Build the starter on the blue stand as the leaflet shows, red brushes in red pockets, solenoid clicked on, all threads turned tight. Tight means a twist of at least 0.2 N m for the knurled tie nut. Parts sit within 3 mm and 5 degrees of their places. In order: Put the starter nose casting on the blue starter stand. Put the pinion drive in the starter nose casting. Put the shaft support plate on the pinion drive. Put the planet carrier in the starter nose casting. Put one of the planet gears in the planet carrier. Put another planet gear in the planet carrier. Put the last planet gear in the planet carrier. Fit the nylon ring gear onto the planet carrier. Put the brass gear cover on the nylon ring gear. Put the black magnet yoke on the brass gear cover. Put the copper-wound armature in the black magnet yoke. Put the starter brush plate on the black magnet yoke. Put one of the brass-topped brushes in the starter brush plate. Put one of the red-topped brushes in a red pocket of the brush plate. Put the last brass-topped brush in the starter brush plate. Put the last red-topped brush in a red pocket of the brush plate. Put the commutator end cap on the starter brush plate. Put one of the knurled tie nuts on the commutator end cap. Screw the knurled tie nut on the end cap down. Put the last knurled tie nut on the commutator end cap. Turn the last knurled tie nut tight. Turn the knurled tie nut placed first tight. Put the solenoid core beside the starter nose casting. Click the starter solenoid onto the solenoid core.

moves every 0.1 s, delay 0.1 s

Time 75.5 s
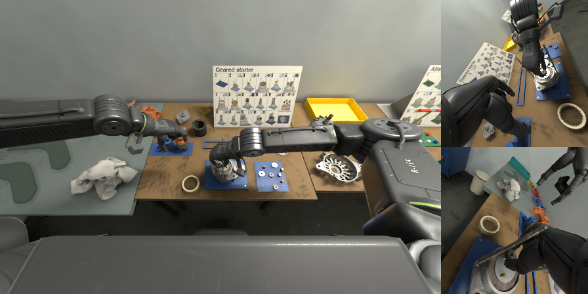C556 R496624314501600502405500533008t512524604i513553605m506538553r491535547l482535543e590566297 L459599321500600500417500444041t513497605i513424605m505463562r492466556l483467550e377536272 E500556

R501505499
R501506498
R501506499
R501506499
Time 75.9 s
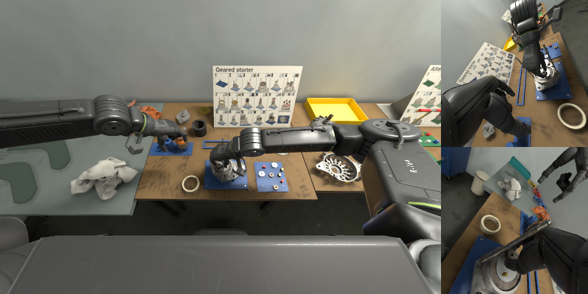C556 R496626314501600500405501533008t512524604i513553605m506538553r491535547l482535543e590567297 L459599321500600500417500444041t513497605i513424605m505463562r492466556l483467550e377536272 E500556

R500506499
R500507499
R501506499
R501504499
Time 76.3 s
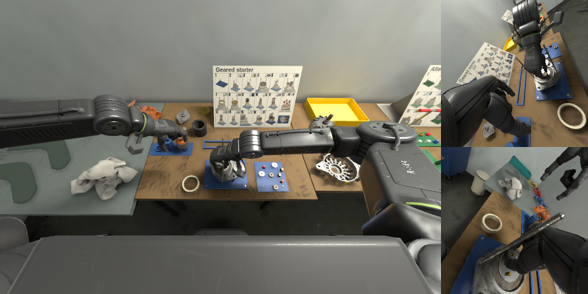C556 R496628314501600500405501532008t512524604i513553605m506538553r491535547l482535543e590568297 L459599321500600500417500444041t513497605i513424605m505463562r492466556l483467550e377536272 E500556

R500499499
hold
hold
R501500499
